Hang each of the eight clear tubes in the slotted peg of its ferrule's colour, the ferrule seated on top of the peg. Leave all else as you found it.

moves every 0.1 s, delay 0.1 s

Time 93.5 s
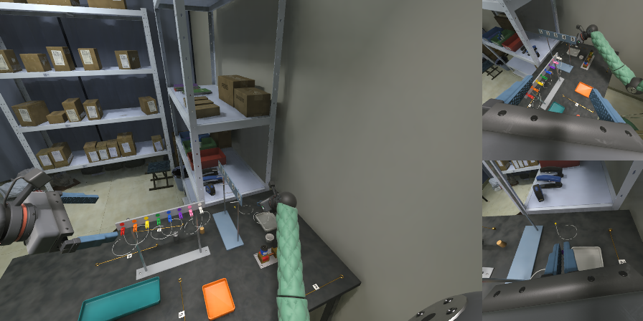C530 R525677450456561566580494559007e542689299 L423588336545558568567529432110e327620218

R508485428506495490500e516514442
R497486430505498490500e505511443
R481484435504499494500e490507446
R463481446502500502500e471502455
R448477457501501510500e460498465
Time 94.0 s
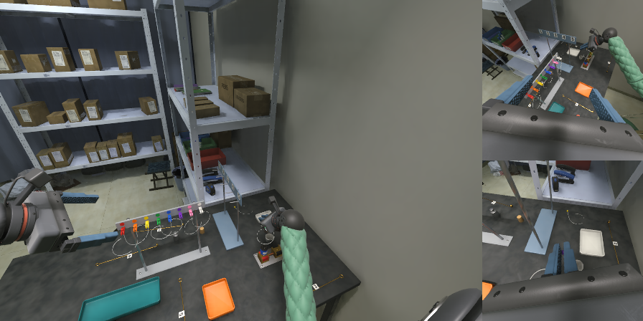C530 R522669416460560569575478562007e546696270 L423588336545558568567529432110e327620218

R438475467500502516500e471498475
R434474475499502520500e489500485
R435473480501501522500e502500489
R434472480504500524500e504500486
R434472479509500525500e511500482
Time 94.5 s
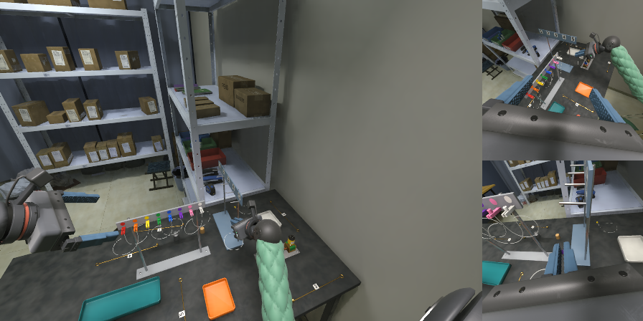C530 R491656402446545571580502560007e537695256 L424588337545558568567529432110e328620219

R433470476514500527500e513500477
R438471475520500526500e515500476
R447474476525500525500e510499478
R455477479526501523500e510500489
R460481489523501520500e511502508
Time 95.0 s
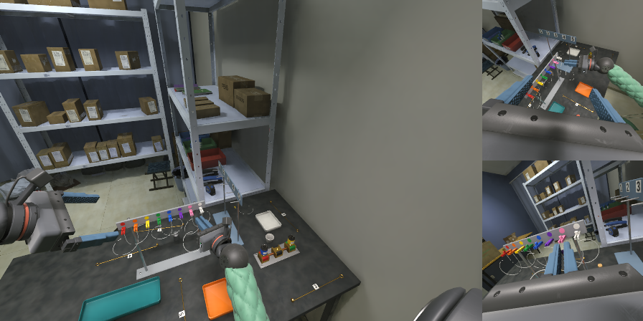C530 R459643390436495577575517563007e542695244 L423588337545558568567529432110e328620219

R466487499518501515500
R480494507510501508500
R490499508
R497499505
R499499502
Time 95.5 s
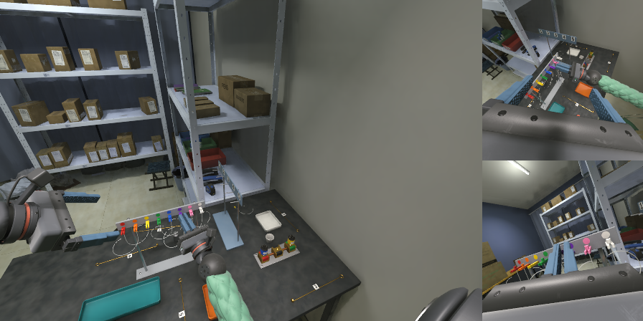C530 R446639390441469574574517566007e546696250 L424588337545558568567529432110e328620219

R500498500
hold
hold
hold
hold
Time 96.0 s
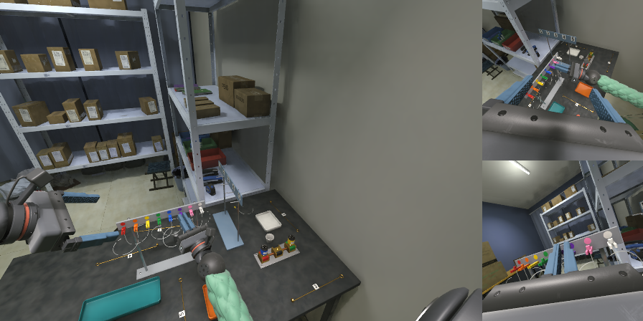C530 R446638391441469574573517566007e546696252 L424588337545558568567529432110e328620219

hold
R501499504
R499500510
R498500512
R498500511
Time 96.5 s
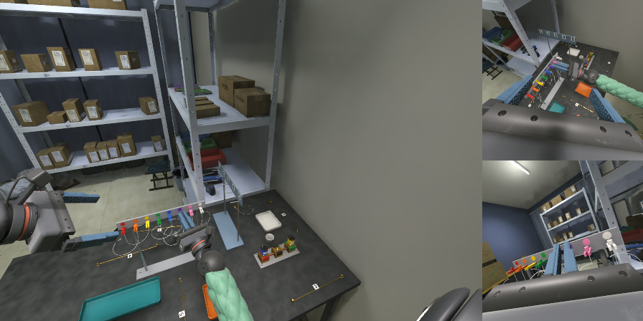C530 R445639394441469574573516566007e546696254 L424588337545558568567529432110e328620219

R498501508
R499501506
R500502503
R502502500500500500512
R502502499
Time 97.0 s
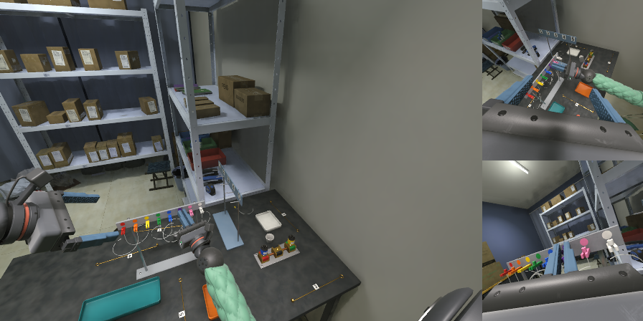C530 R444640397441469574573516566007e545696258 L424588337545558568567529432110e328620219

hold
hold
hold
hold
hold
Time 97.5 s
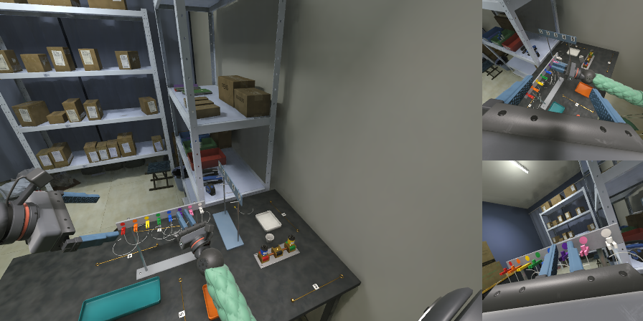C530 R444641397441469574573516566019e546696258 L424588337545558568567529432110e328620219

R507497492
R513496483
R520496475
R526499473501501499500
R540511481500501497500
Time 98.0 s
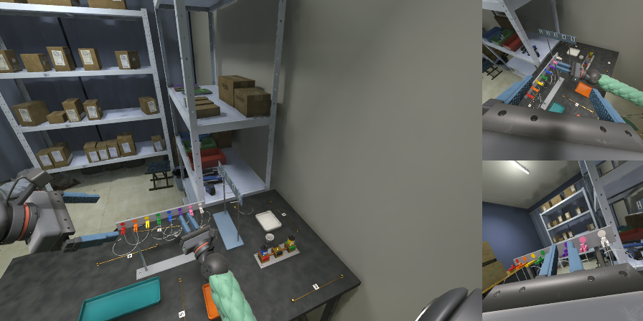C530 R449640390441469574574516566019e549696252 L424588336545558568567529432110e328620219

R553523492499501495500
R563531501498501494500
R564531505498501493500
R564531511497502492500
R564529515496502490500
